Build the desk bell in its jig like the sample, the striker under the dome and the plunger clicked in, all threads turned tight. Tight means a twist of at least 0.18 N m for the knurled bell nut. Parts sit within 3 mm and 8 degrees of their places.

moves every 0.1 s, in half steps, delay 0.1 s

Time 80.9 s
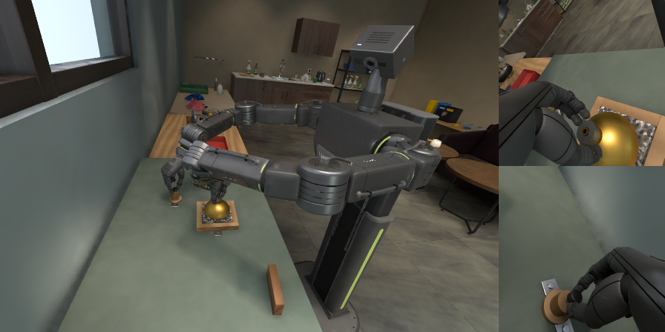C528 R448614416500600500432500426004t513527604i515549605m505538553r491536547l482535543e506561495 L488605398500600500468500405033t513484604i520438605m505438605r492466555l482467550e543552343

Rt504514495 L505500498
hold
hold
hold
R504476500 L506474496500498500500t500502500i500497500m500497500
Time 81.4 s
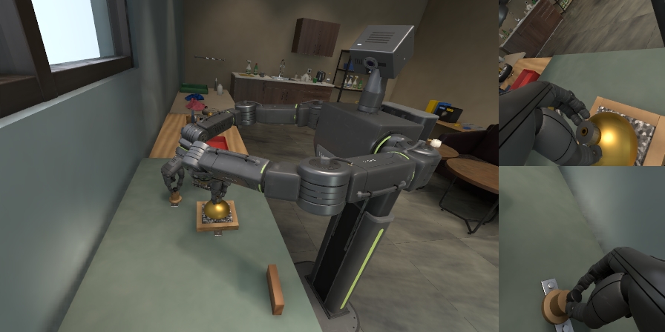C528 R448614416500600500432500426004t514527604i515549605m505538553r491536547l482535543e506561495 L488605398500600500468500405033t513484604i520438605m505438605r492466555l482467550e543552343

R504452500t502513496i500486495 L508452490499494497500t500508500i500492500m500492500
R504432500e497466501 L517444479501482492500t500513500i500487500m500487500
R510424497i501488495 L527454466504470484500t500514500i500486500m500486500
R535428484501500498500t501512497 L534468454506462481500
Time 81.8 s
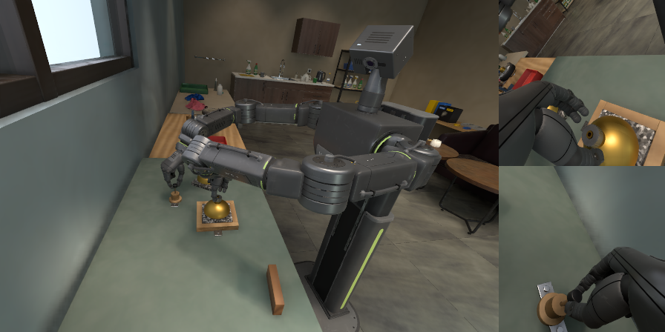C528 R448608416500600500432499426004t515527604i513549605m506538553r491536547l482535543e505558496 L489600397501600500471501404047t513490604i520431605m505431606r492466555l482467550e544549341

R564436470 L536478448505458478500
R590446459i502489496 L537482446505458478500e543490442
R608456453499500497500 L538484449505458478500e547490444
R615460452 L538484449505458478500e548490446
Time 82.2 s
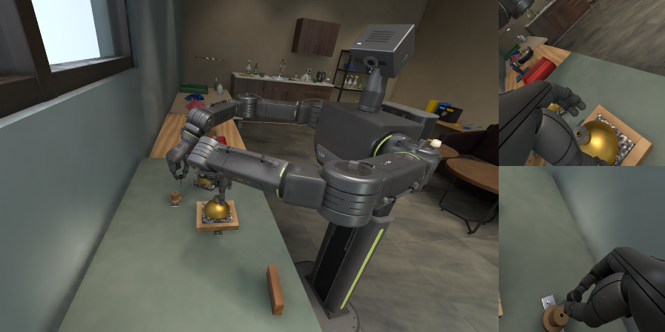C528 R456598413500600500432500427005t515526605i513549605m506538553r491536547l482535543e505552497 L494596389512599504494505400066t513500604i520421605m505421606r492466555l482467550e551547331

R617464451 L538484449505456478500e552494446
R616464448499500497500 L538484449505456478500e556492447
R614470449500500496500 L538484449507458479500e554490453
R595492459498500495500t500512496 L538484449507458479500e558490454
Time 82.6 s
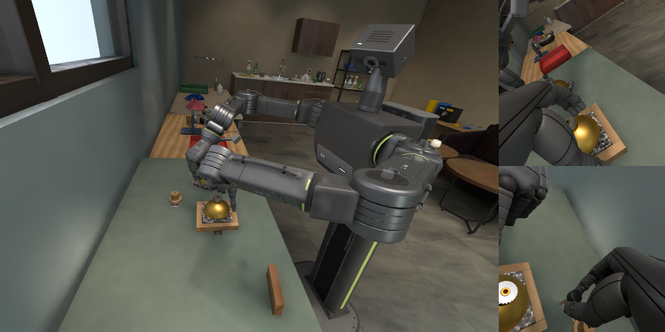C528 R474591405501600499432500427004t515526605i513549605m506538553r491536547l482535543e505549496 L500593381522597511519507402066t513500604i520421605m505421606r492466555l482467550e559545321

R570516471 L538484449507458479500e559492457
R541524484 L536482448505458478500e560494460
L538484451505458476500
Rt499511496 L538484451505458476500
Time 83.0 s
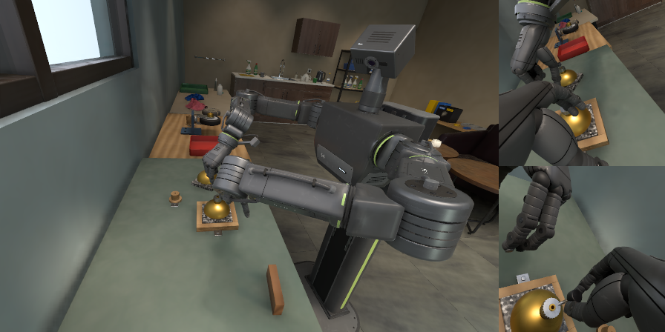C528 R487592399503600498432500427004t515527604i513549605m506538553r491536547l482535543e504549493 L507590372529593521542507410066t513500604i520421605m505421606r492466555l482467550e570544314

L538484451505458478500
L533486455504462480500
L530488463502468484500
L521492476502480490500
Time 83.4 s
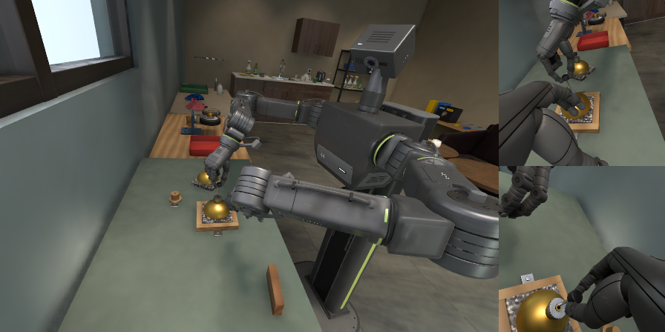C528 R487593398503600498432501427005t514526604i513549605m506538553r491536547l482535543e504549492 L512588364535589531563502422066t513500604i520421605m505421606r492466555l482467550e580543308

hold
L504498500501496498500
hold
L501498503
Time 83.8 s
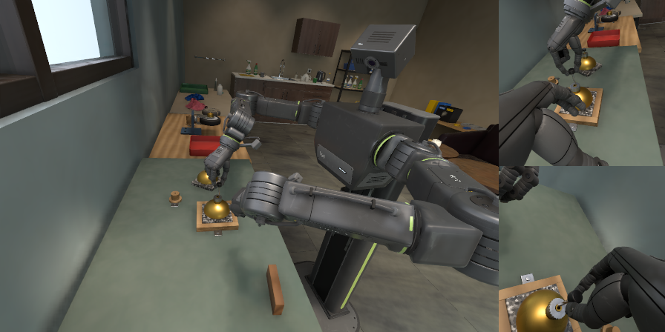C528 R487593398503600498432501427005t514526604i513549605m506538553r491536547l482535543e504549492 L515587361536587535570500429066t513500604i520421605m505421606r492466555l482467550e585543306

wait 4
L500498504
hold
hold
hold
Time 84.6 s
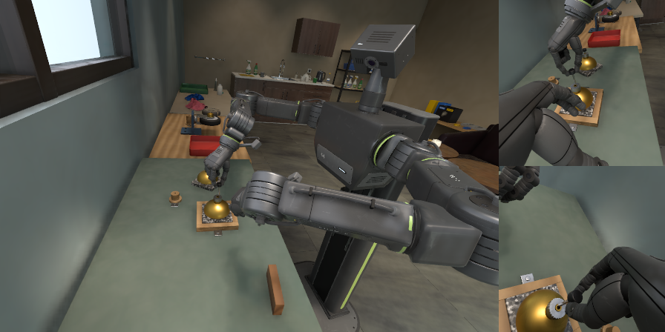C528 R487593398503600498432501427005t514526604i513549605m506538553r491536547l482535543e504549492 L515587361536587535570500429066t513500604i520421605m505421606r492466555l482467550e584543306

R500504504500500506500
R500506506500498511500
R500508506
R502508505
